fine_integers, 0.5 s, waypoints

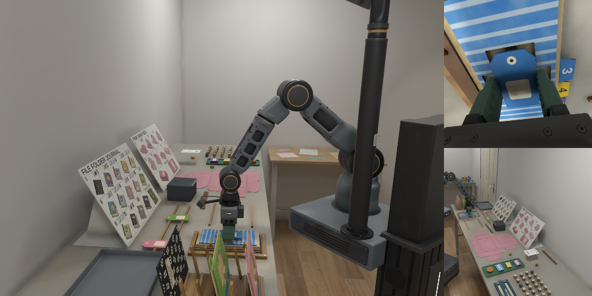R 285 368 39, 0 0 -100, 78 -62 0, 49. Base. Camera -596 1010 581, 80 -55 -22, -57 -82 1
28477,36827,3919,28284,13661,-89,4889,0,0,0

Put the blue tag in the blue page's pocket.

28467,36831,3385,28293,13666,-64,5989,-13,0,-5
